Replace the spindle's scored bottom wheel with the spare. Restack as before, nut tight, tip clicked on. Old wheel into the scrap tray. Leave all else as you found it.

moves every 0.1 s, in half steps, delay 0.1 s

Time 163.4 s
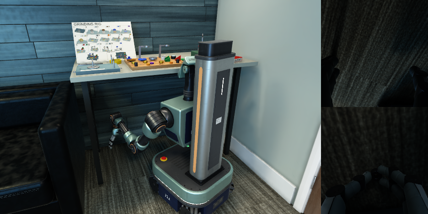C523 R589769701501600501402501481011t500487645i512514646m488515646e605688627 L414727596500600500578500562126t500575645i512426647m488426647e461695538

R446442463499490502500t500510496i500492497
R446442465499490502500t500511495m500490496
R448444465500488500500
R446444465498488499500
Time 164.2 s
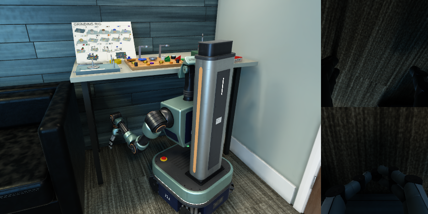C523 R566745686501600501406501466010t500487645i512514646m488515646e610692620 L414727596500600500578500562126t500575645i512426647m488426647e461695538

R456452472500492500500
R467464479500494500500
R483480488498496499500
R493492496
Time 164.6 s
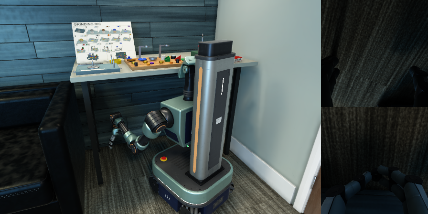C523 R557736681500600501408500460010t500487645i512514646m488515646e606694619 L414727596500600500578500562126t500575645i512426647m488426647e461695538

hold
hold
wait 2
B498501500
B493503501
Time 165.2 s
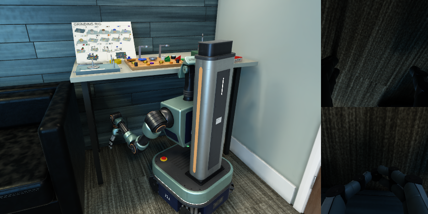C523 R557736681501600500408501460010t500487645i512514646m488515646e605694619 L414727596500600500578500562126t500575645i512426647m488426647e461695538

B486506502
B477510502
B469514503
B463517504
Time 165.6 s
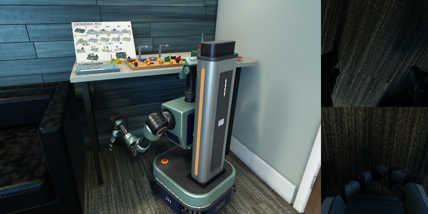C523 R559736673501600500409500459010t500487645i512514646m488515646e606694614 L416727588500600500578500563126t500575645i512426647m488426647e463695532

B457519505
B452521505
B447523505
B442526506
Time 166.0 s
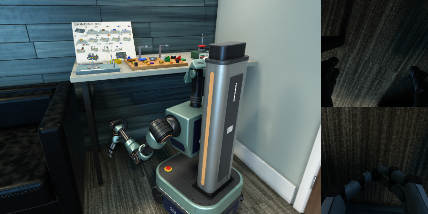C523 R562736653501600500409501458010t500487645i512514646m488515646e610694596 L420727566500600500577500564126t500575645i512426647m488426647e467695512

B438528507
B437528507
B435528506
B433529506
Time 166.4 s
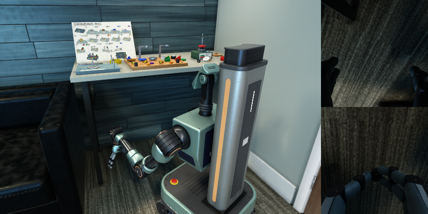C523 R566736626501600500410501456010t500487645i512514646m488515646e615694569 L427727536500600500576500565126t500575645i512426647m488426647e475695483

B433529507
B437528507
B439527507
B442526506
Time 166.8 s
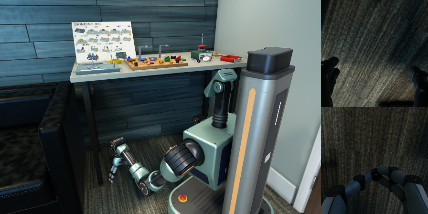C523 R572736596501600500411501455010t500487645i512514646m488515646e623694541 L435727503500600500574500567126t500575645i512426647m488426647e484695451

B445524506
B449522505
B457519504
B462517504
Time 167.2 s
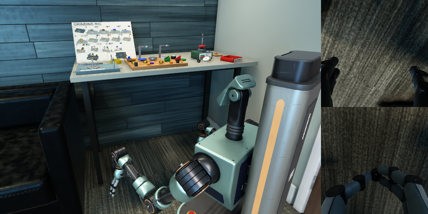C523 R578736573501600500412501453010t500487645i512514646m488515646e629694517 L442727478500600500573500568126t500575645i512426647m488426647e492695425

B469514504
B476511503
B484508501
B491504501
